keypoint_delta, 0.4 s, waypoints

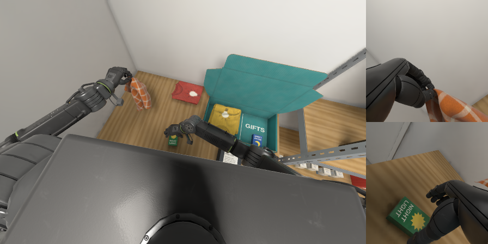R -51 701 217, -1 100 0, -100 -1 8, 77, tips 12 -6 104, 18 85 105, 3 84 105, -11 84 102, -23 84 88. L -247 432 414, 19 79 59, -24 62 -75, 0, tips 13 -37 102, 18 -47 105, 3 -45 104, -11 -42 102, -23 -44 92. Base. Camera 1575, 0 91 41, 100 0 0

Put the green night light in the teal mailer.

R491553499497498500506500502t500501500i500499500m500500500r500500500l500500500 L500500500t502486493i499510497m501502499r500499500l500500500 B500500500
